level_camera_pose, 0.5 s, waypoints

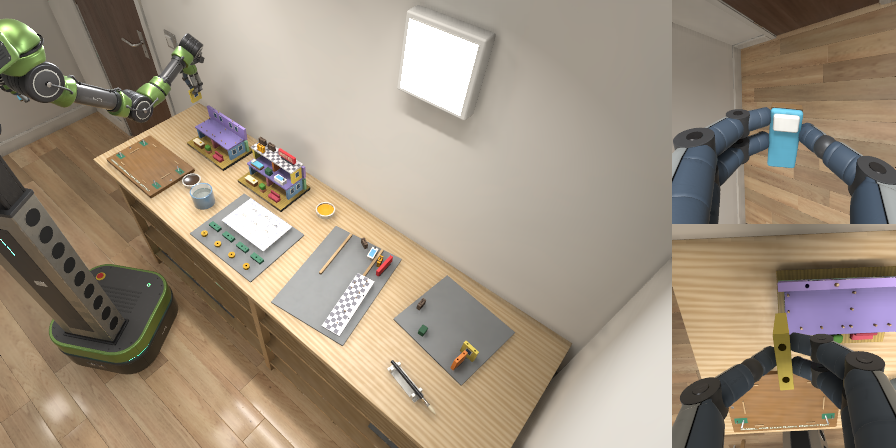R -618 1139 1737, 3 100 -1, 78 -3 -63, 6, tips 0 -12 144, 12 11 145, -12 11 145. L -1433 1214 1808, -16 79 59, 54 57 -62, 20, tips 0 20 145, 12 -18 146, -12 -18 146. Base. Camera 2233, 1 76 65, 100 -1 0
R346785684503600499578497437006t500500500i500500500m500500500 L142804702484579559554557438020t500500500i500500500m500500500 B500500500

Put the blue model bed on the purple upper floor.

R350809685503600498574496433000t500523488i500480490m500481491 L142804702484579559554557438005t500481493i500517493m500517494
